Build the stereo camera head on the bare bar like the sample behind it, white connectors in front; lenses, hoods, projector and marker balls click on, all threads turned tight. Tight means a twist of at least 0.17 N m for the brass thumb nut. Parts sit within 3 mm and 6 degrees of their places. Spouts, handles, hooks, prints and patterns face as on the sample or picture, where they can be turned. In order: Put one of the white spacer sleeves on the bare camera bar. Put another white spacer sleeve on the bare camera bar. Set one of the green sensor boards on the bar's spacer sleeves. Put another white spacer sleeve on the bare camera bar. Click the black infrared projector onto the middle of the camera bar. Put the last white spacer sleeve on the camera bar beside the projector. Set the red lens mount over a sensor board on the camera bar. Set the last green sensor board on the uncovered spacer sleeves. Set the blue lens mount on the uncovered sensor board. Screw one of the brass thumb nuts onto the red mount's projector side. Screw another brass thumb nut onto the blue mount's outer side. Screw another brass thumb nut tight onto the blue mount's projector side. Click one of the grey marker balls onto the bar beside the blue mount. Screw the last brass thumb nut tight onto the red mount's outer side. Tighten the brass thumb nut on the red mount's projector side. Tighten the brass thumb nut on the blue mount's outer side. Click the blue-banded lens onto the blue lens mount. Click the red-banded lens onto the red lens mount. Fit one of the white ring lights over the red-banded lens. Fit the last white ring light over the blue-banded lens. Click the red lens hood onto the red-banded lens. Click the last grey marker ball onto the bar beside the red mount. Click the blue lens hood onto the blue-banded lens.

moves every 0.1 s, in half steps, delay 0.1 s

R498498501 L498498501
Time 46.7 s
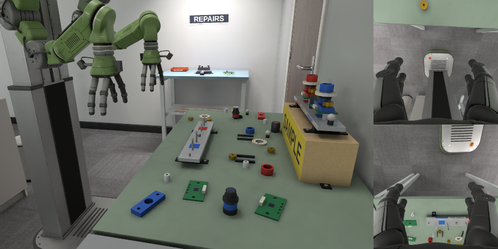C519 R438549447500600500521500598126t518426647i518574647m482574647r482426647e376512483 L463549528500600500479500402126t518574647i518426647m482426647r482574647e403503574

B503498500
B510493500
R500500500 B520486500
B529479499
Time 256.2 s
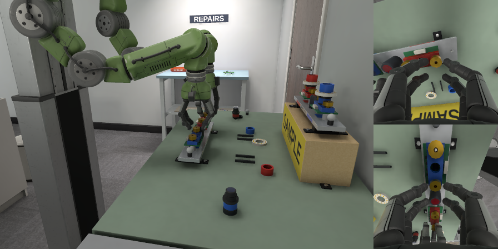C519 R506568452499599512400500497030t518477647i518523647m482522647r482478647e431519435 L520569488506600498524501597029t519522647i518478647m482477646r482522646e448521522

R483500496500384500500 L498500517499388506500
R484500493500384500500 L495500515499386506500
R488500491500384500500 L491502514497386505500
R489500488500384500500 L489500515497388503500
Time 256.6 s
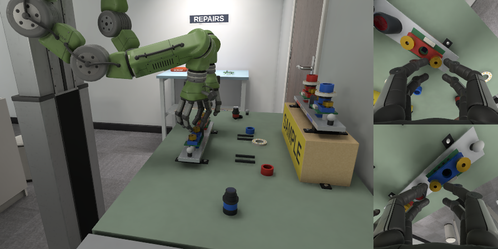C519 R503569451491599509428500430030t518477647i518523647m482522647r482478647e433516436 L520569491502600501453500588029t519522647i518478647m482477646r482522646e449522521

R491500488500384500500 L487502513497388503500
R494500485500382500500 L483502508499386502500
R497500486500392500500t500506500i500495500m500495500r500505500 L482502504500396502500t500494500i500505500m500505500r500496500
R500500490500412500500 L486500501500414500500
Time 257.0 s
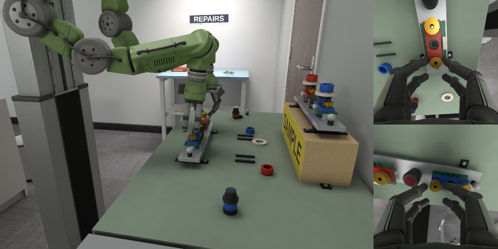C519 R502569448487599499506500400030t518477647i518523647m482522647r482478647e434511436 L517570493500600500403500525028t519522647i518478647m482478646r482522646e448524523

R499502494500452500500i500495500m500495500r500505500 L492500500500454500500i500505500m500505500r500496500
R498500500500510500500t500503499i500496499m500497499r500503499 L500500500500510500500t500497499i500504499m500503499r500497499
R497500507500560500500t500507497i500489496m500491496r500509496 L506500501500560500500t500492497i500511496m500509497r500491497
R499500513500596500500t500512495i500483493m500485494r500515494 L512500497500596500500t500487495i500518493m500515494r500485494
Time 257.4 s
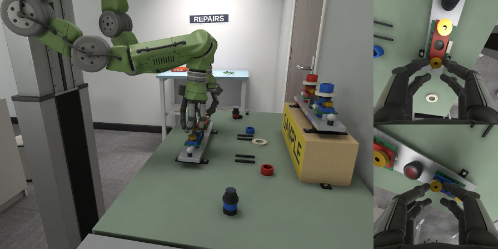C519 R502569447487599497523500403022t518482647i518520647m482516646r482484646e434510437 L516570493500600500400500509021t519518647i518481647m482483646r482517646e447525523

R501498514500614498500t501509496i500487495m500491496r500509496 L515500492501614498500t500488495i500517493m500512495
R506498515500622498500t501511496i500486495m500494498r500506498 L514498489501620498500t500488495i500517494m500508497r500492497
R507498513500622498500t501510496i500487495m500498499r500502499 L509498486503622497500t500490496i500513495m500501500r500499500
R511498510500622500500 L506498482503622495500t499492497i500511496m500499501r500501501
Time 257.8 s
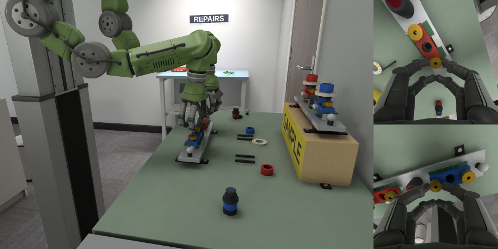C519 R503569451490599508435499424020t518483647i518518646m482507642r482493642e433515436 L519570491501600501449500586018t519517646i518483646m482494642r482507642e450523521

R512498507502622500500t500509497i500488496m500499500r500501500 L502496483501620494500t499493498i500510497m500498501r500502501
R513498503500622498500 L498498482500620492500i500508497m500497501r500503501
R515498501500620498500i500489496m500499500r500501500 L494498483498620492500t500494499i500508498m500497502r500503502
R514498497500620500500t500508497i500490497m500501500r500499500 L490498484496620493500i500507499m500496502r500504502
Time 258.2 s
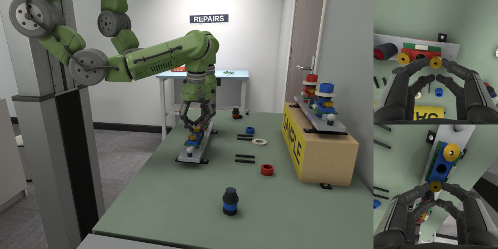C519 R506569452499599512400500492020t518482647i518518646m482507643r482493643e431518435 L520570488506600498524500597019t518517647i518483646m482491643r482509643e448522522

R513498493500622500500i500491497 L487498487497620495500t500495498i500505498m500496501r500504501
R512498491500624500500t500507497i500492497m500502500r500498500 L485498489497622495500t500496498i500504499m500496501r500504501
R507498488500622500500t501508497 L484498491495622497500
R505498487500622500500t501509497i500490497m500499500r500501500 L481498496496620499500t500497499i500504499m500497501r500503501
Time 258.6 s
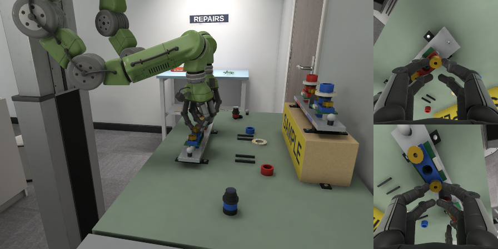C519 R510569450509599507440500580020t518482647i518518646m482509643r482491643e429522435 L517570485503599489595501532019t519517647i518482647m482486645r482514645e446520523

R503498485500622500500t501511496i500487496m500496499r500504499 L481498498498620499500t500495499i500507498m500501500r500499500
R501498485500620498500t500511496i500486495m500495498r500505498 L482500502500622500500t500494498i500509497m500504499r500496499
R496500484500620500500t500512496i500486495m500495499r500505499 L483500506502622500500t500493498
R492498485500622500500t500510497i500488496m500498500r500502500 L484500510501622498500t500494498i500507497m500501499r500499499
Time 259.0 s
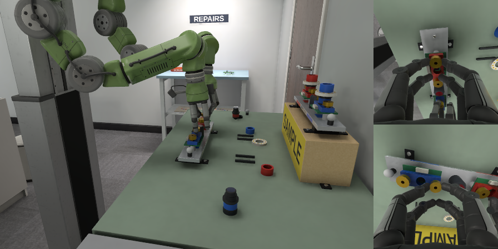C519 R511569447512599498513500599018t518483646i518517646m482507642r482493642e428523436 L514570485494599490590501456019t519517647i518482647m482488645r482512645e447518523

R489498488500622500500t500509497i500489496m500499500r500501500 L486500511501622498500t500496498i500505498m500498500r500502500
R487500489500622500500t500507498i500492498m500502501r500498501 L489500515503622495500t499497499i500504499m500497501r500503501
R486500491500622500500t500505498i500494498m500504501r500496501 L491500516503620493500m500497501r500503501
R482498494500622500500t500504499i500496499m500505502r500495502 L496500517500620492500t500494498i500509497m500502499r500498499
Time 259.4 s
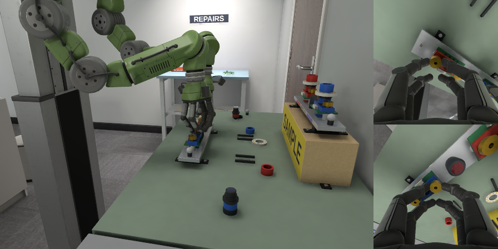C519 R508569444506599490586500551019t518483647i518518646m482508643r482492643e430524436 L512570488492600498522500403019t519517647i518482647m482487645r482513645e448514522

R483500498500620500500i500497499m500505502r500495502 L500500518498622492500t500493498i500510497m500504499r500496499
R484500502500620500500t500503499m500504501r500496501 L504500518499622494500
R484500504500612500500t500502499i500498499m500501500r500499500 L508498515499612494500t500496499i500505499m500501500r500499500
R487500505500590500500t500501500i500499500m500498499r500502499 L507498511497590497500t500499500i500501500m500498501r500502501
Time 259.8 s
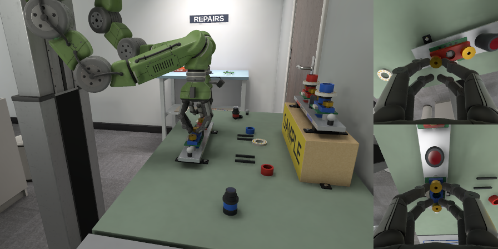C519 R504569444495599489590500457020t518483647i518519646m482513645r482487645e434524437 L513570492498600502432500427019t519517647i518482647m482490644r482510644e444511523

R491498504500560500500t500499500i500501500m500498499r500502499 L506500507498560499500t500501500i500499500m500496501r500504501
R497498503500528500500t500498500i500502500m500500499r500500499e504502499 L502500501498528499500t500502500i500498500m500495501r500505501e498484500
R498500500500508500500t500498500i500502500m500502500r500498500 L498498500500508498500t500502499i500497499m500496500r500504500
Rt500498500i500503500m500503500r500497500 Lt500502500i500497500m500496500r500504500
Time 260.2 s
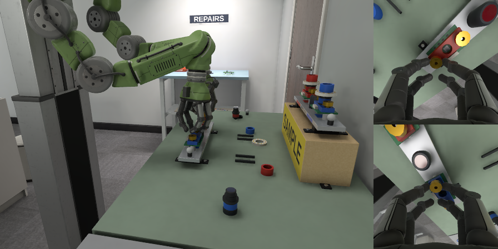C519 R504569445492599491575500434024t518481647i518521647m482512644r482488644e434524437 L514570493499600501414500449023t519520647i518480647m482485645r482515645e444509524

Rt500496499i500503500m500507501r500493501 Lt500503500m500496500r500504500
Ri500501500m500508502r500493502 Lm500495501r500505501
R498498499500492500500m500507502r500493502 L498500499500492500500i500499500m500495501r500504501
R501496498500468500500 L495498497500468502500r500503501
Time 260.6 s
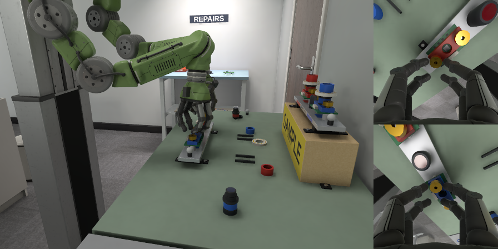C519 R504569445492599491576500435030t518477646i518523647m482519645r482481646e434524437 L513570493500600502414500448028t519522647i518478647m482481646r482519646e444509524

R505496497500438500500 L492496494502438501500r500502501
R509496496500408500500t500501500m500502500 L489496488503408503500
R511498495500390500500r500499500 L491496486503390505500
R514498499500382500500 L494496483502382508500r500501500
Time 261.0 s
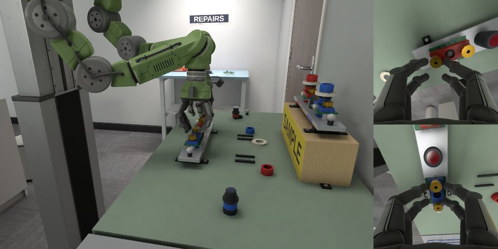C519 R505569444497599488598500481030t518477646i518523647m482522646r482478646e433524437 L512570491496600502452500412029t519523647i518478647m482478646r482522647e444510523

R515496503500380498500 L498496482502380508500
R512496506500380498500 L500498484499378506500
R511498510500380500500 L503496485497378505500
R507500513500380500500 L506496488497380505500
